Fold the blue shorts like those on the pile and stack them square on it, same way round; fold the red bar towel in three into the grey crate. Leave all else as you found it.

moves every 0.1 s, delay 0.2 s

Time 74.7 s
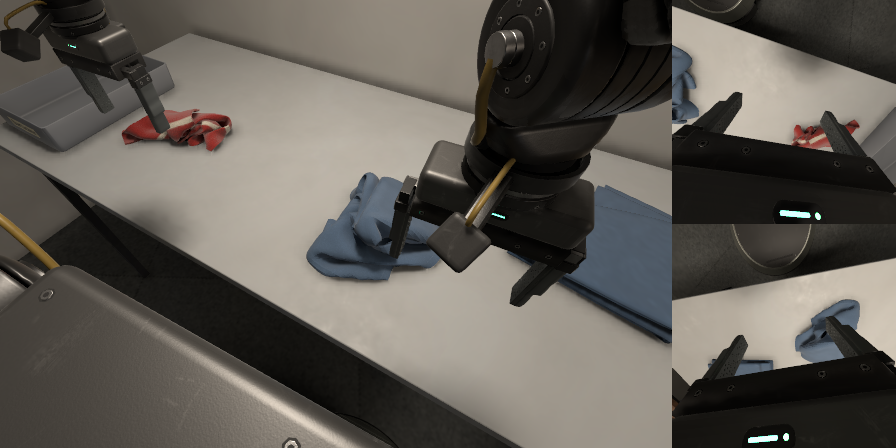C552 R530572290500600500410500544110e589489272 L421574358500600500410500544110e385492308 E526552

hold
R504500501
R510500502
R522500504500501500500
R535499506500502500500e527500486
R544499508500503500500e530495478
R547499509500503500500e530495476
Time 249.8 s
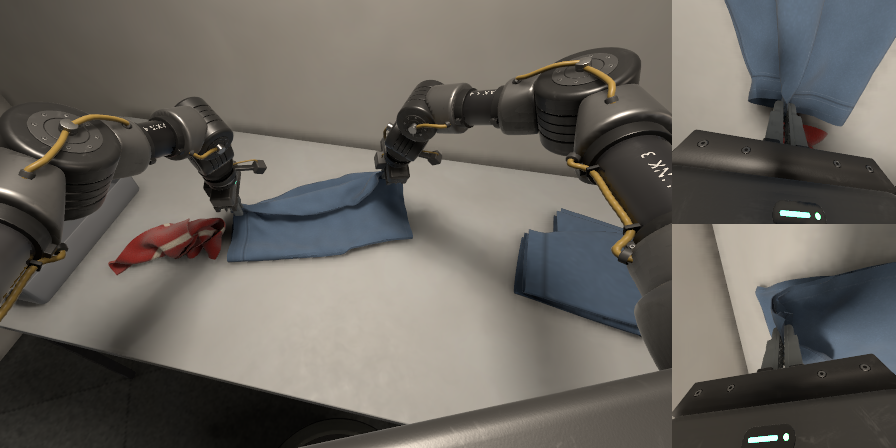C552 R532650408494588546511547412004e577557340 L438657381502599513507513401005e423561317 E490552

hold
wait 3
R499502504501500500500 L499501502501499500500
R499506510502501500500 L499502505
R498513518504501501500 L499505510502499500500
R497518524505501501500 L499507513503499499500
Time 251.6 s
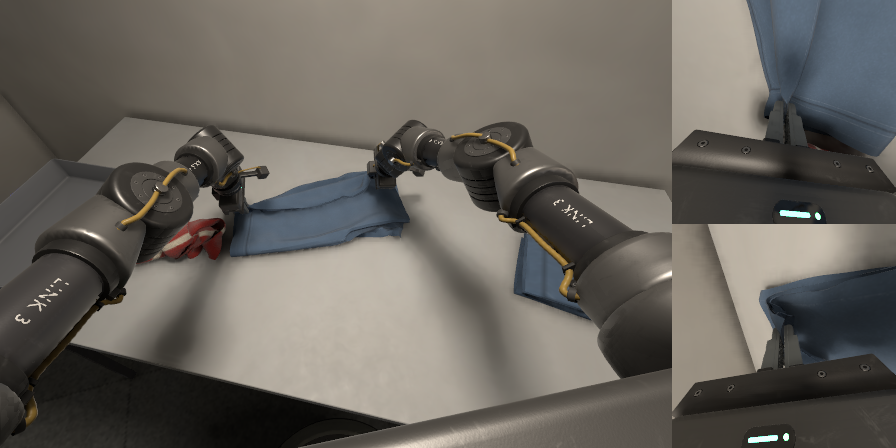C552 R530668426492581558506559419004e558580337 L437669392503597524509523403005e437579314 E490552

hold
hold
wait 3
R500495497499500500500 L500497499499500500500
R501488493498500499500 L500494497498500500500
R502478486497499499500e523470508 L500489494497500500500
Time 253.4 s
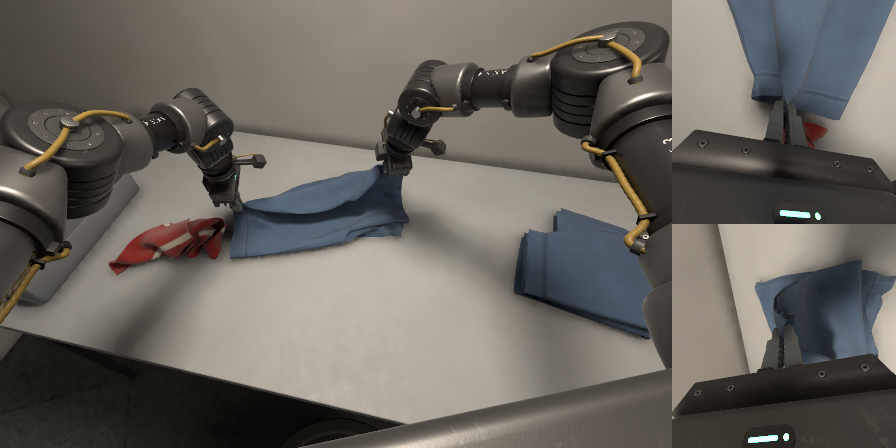C552 R532638401495591540512541410004e580546340 L438653380501599511507511401005e421557317 E490552

R503474461489498498500 L501485478496501500500
R503475460489498498500 L501485477
R504476459488498498500 L502485476497500500500
R504477457487498498500e504478495 L501485474497500501500
R503478457487498498500e504477494 L501486473496500501500
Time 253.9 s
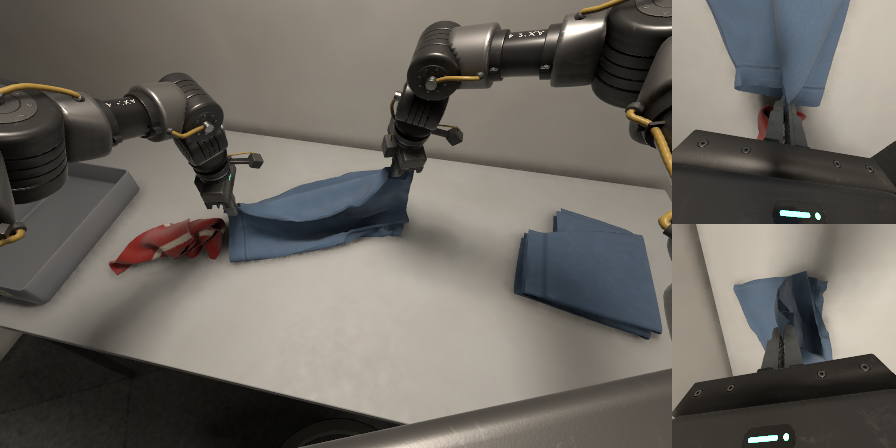C552 R534625382497597524516524404004e586535337 L439645369501600506506506400005e411550315 E490552

R503480457488498498500e503475493 L501486473497501500500
R503481459488499498500e502477493 L501488474497501500500
R502486467490499499500e502484495 L501490480
R502491478493499499500 L501494487498500500500
R501497489 L500498493
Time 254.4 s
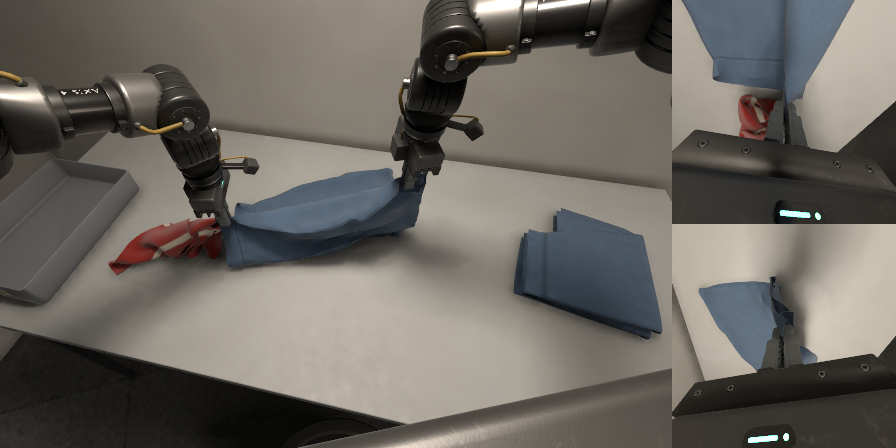C552 R535615361500600505519505402004e588524334 L440638356500600501505501400005e403545312 E490552

R501499497
R500500500499500500500 L500500500
hold
hold
hold
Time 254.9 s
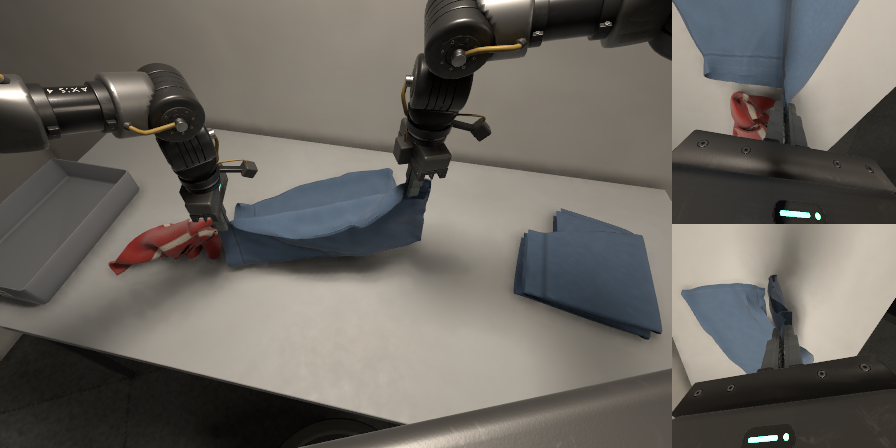C552 R536613357500600500520500402004e588524334 L440637353500600500505500400005e402544311 E490552

hold
hold
hold
hold
hold
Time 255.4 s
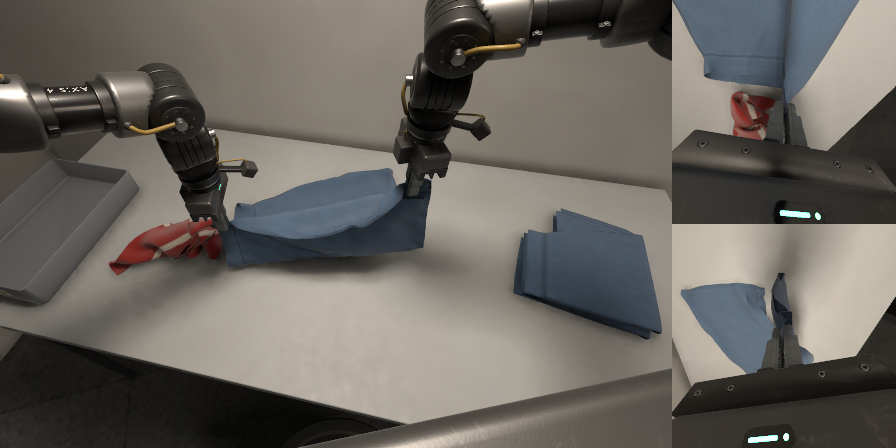C552 R536613357500600500520500402004e588524334 L440637353500600500505500400005e402544312 E490552

hold
hold
hold
hold
hold
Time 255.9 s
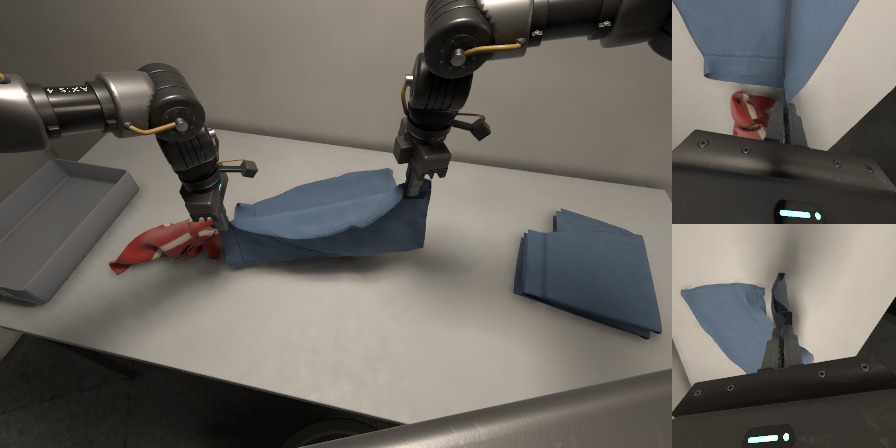C552 R536613357500600500520500402004e588524334 L440637353500600500505500400005e402544312 E490552

hold
hold
hold
hold
hold
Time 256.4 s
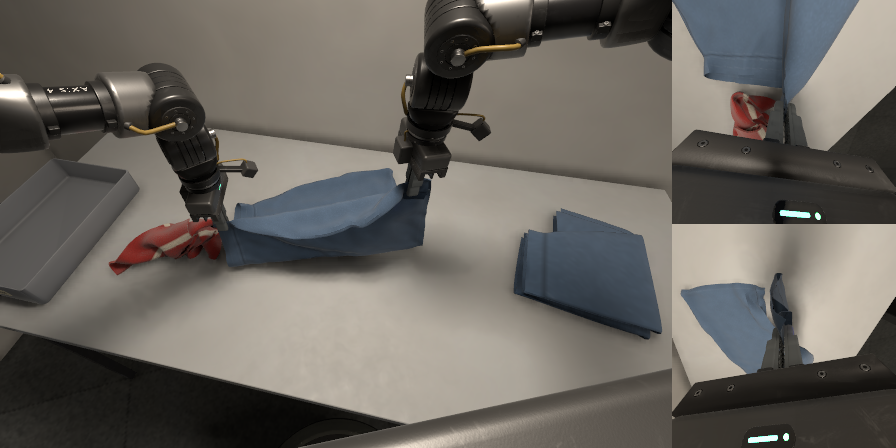C552 R536613357500600500520500402004e588524334 L440637353500600500505500400005e402544312 E490552

hold
hold
hold
hold
hold
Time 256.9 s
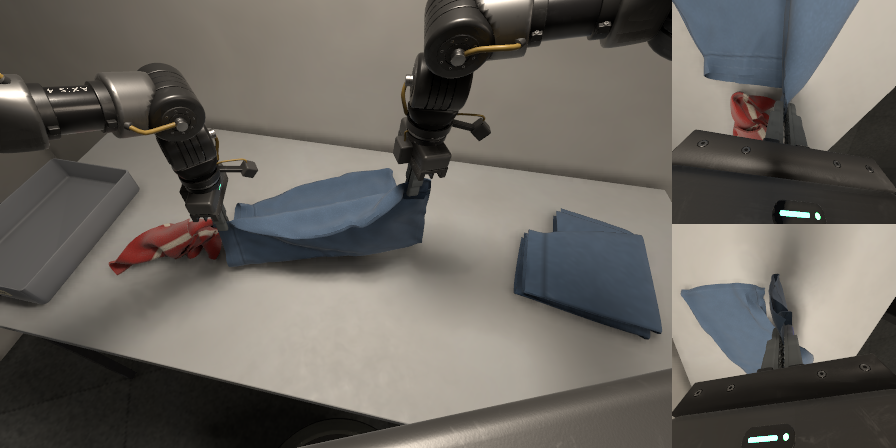C552 R536613357500600500520500402004e588524334 L440637353500600500505500400005e402544312 E490552

hold
hold
hold
hold
hold
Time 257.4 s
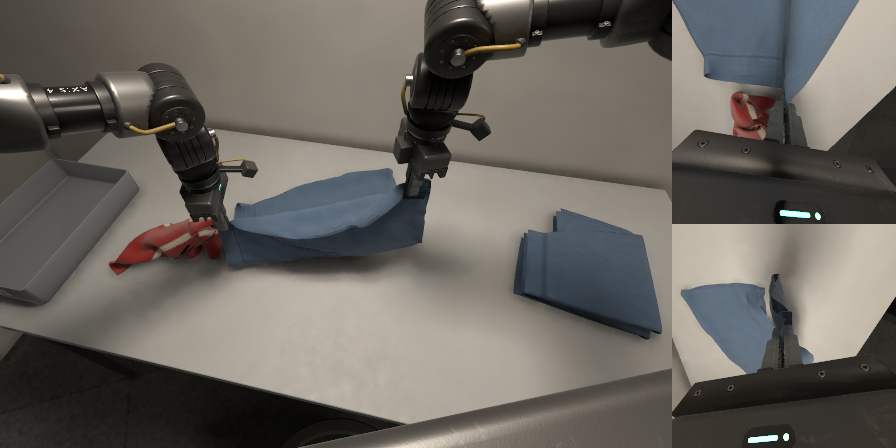C552 R536613357500600500520500402004e588524334 L440637353500600500505500400005e402544312 E490552

hold
R500499499
Re500501499 L500499500e501500500
Re500502498 Le500502500
R500499500e500504497 Le500503499
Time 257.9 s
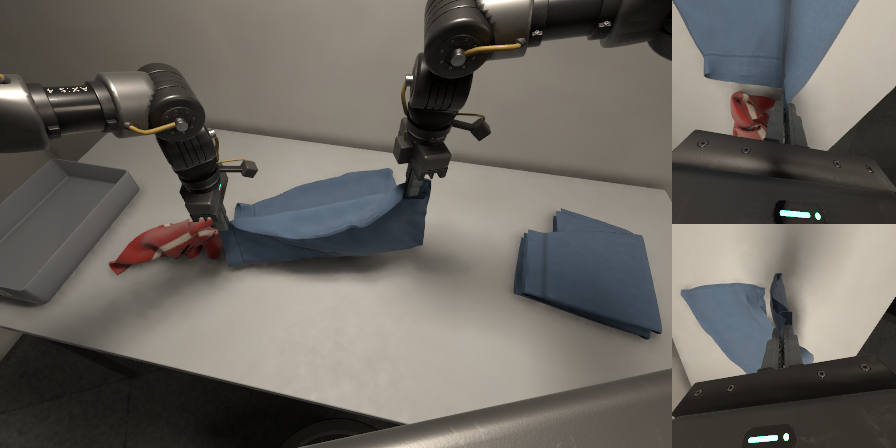C552 R536613357500600500520500402004e588524334 L440637353500600500505500400005e402544312 E490552

Re500504497 Le499504499
Re500506497 Le499505499
Re500506496 Le499506498
Re500507495 L500499499e500506498
Re500508495 Le500506498
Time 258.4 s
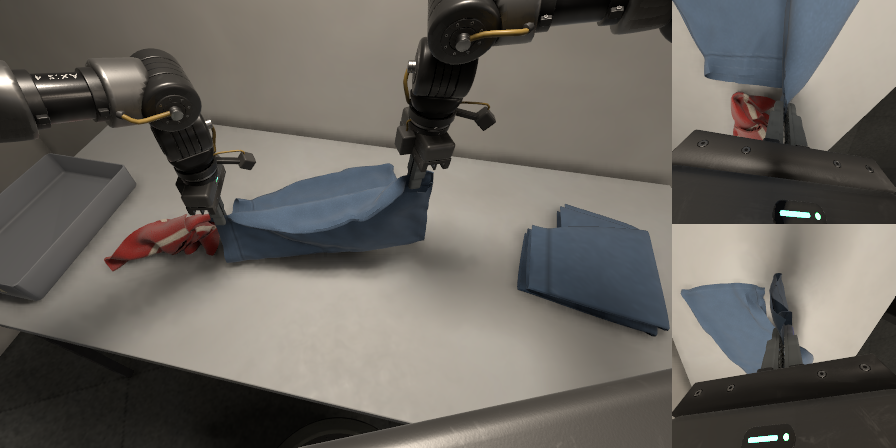C552 R536607357500600500520500402004e589520332 L440631354500600500505500400005e401541311 E490552

Re500508495 Le500507498
Re499508495 Le500507497
Re499508494 Le500507497
Re499509494 Le501508497
Re498509494 Le501508497
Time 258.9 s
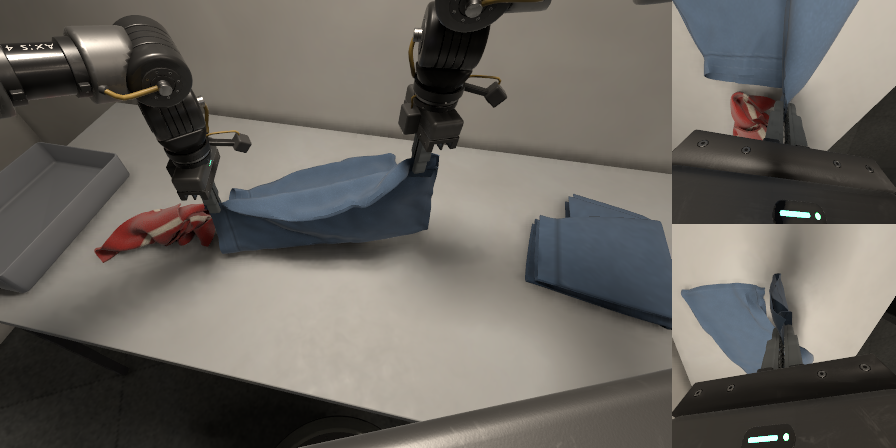C552 R536596357500600500520500402004e589514330 L440620353500600500505500400005e401533310 E490552

Re498509494 Le501508497
Re498508494 L500500500e502508497
Re498508495 Le502507497
Re498506496 Le502506498
R500501499e498505497 Le501504498
